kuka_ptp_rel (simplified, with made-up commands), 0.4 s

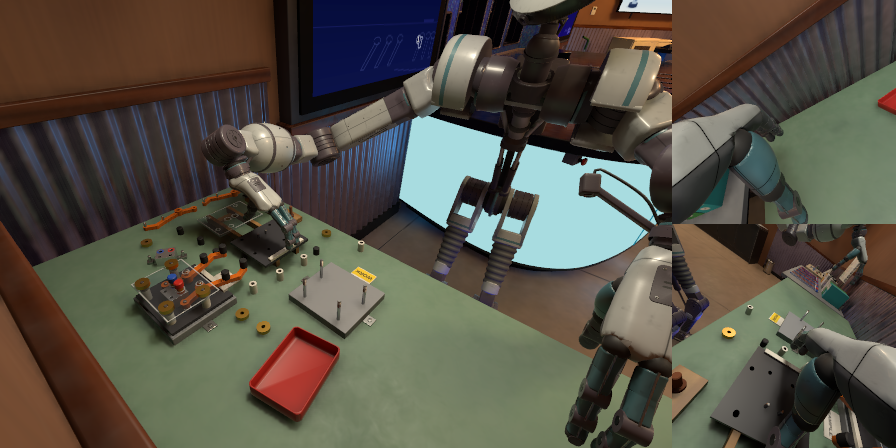R joints 47 51 -5 90 91 -100 -70, 630 -463 59, 0 3 -100, 11 99 3, 119, tips 21 -37 138, 30 153 138, 6 153 139. L joints 84 40 -42 102 46 -93 39, 811 219 241, 1 0 -100, -100 0 -1, 119, tips 21 14 152, 30 -130 154, 6 -130 154. Torso joints 482. Base. Camera 1167 80 600, -70 -43 -56, -55 84 4

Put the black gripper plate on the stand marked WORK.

R: PTP_REL {A1 -1.03, A2 -0.68, A3 -0.83, A4 -1.13, A5 -1.22, A6 1.04, A7 -2.04}
L: PTP_REL {A1 -0.01, A2 0.04, A3 0.02, A4 0.09, A5 0.02, A6 -0.02, A7 0.03}
